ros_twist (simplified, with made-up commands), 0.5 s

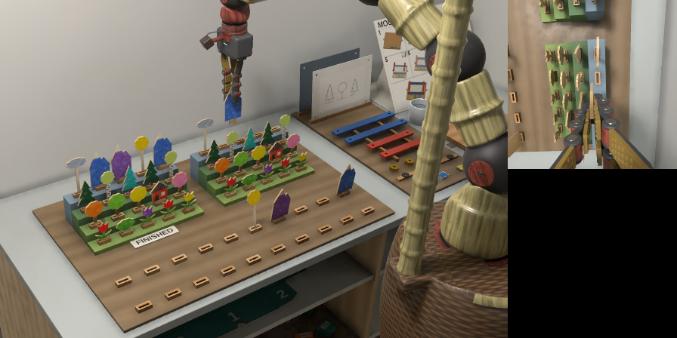R 653 374 241, -1 -1 -100, 95 32 -2, 3. Base. Camera -1031 849 1155, 80 -26 -55, -28 -96 4

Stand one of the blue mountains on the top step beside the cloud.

twist: {linear: {x: 0.008, y: 0.039, z: -0.103}, angular: {x: 0.00, y: -0.02, z: 0.00}}
gripper: {position: 0.000}
cmd_vel: {linear: {x: 0.000, y: 0.000}, angular: {z: 0.000}}
